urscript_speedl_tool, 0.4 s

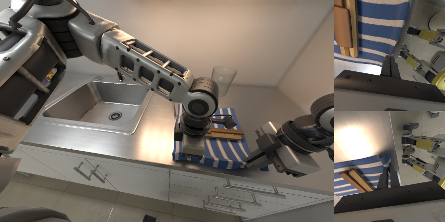R 247 328 146, -23 97 4, -16 0 -99, 7. L 66 328 178, 1 100 0, -16 0 -99, 2. Base. Camera 1277, 0 66 76, 100 0 0

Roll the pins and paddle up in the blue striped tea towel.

speedl(in_tool([-0.023, -0.078, -0.092, 0.00, 0.00, 0.00]), a=5) # right
rq_move(241) # right
speedl(in_tool([0.001, -0.103, -0.099, 0.00, 0.00, 0.00]), a=5) # left
rq_move(255) # left
set_base([0.000, 0.000, 0.000])
